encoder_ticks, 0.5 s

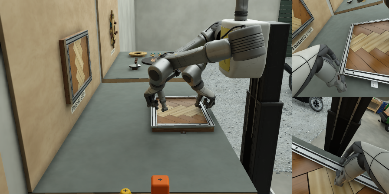R joints 65 6 -80 120 96 -93 -47, 237 84 34, 12 -26 -96, -99 2 -13, 11, tips 16 31 123, 18 68 123, 7 49 68, -11 47 60. L joints 62 90 -75 126 108 -44 -12, 481 318 118, -26 -4 -96, -56 82 12, 20, tips 16 -26 122, 17 -76 124, 7 -47 80, -11 -43 71. Torso joints 745. Base. Camera 533 1484 579, 1 -95 -32, -100 0 -2
2784,2113,1140,3411,3142,991,1512,11,16,31,123,18,68,123,7,49,68,-11,47,60,2749,3076,1199,3479,3276,1549,1911,20,16,-26,122,17,-76,124,7,-47,80,-11,-43,71,745,0,0,2048

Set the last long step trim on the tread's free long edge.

2795,2116,1161,3419,3165,986,1525,20,15,24,122,17,76,123,7,48,72,-11,46,63,2728,3024,1174,3551,3076,1677,2040,20,16,-26,122,17,-76,124,7,-47,80,-11,-44,71,745,0,0,2048
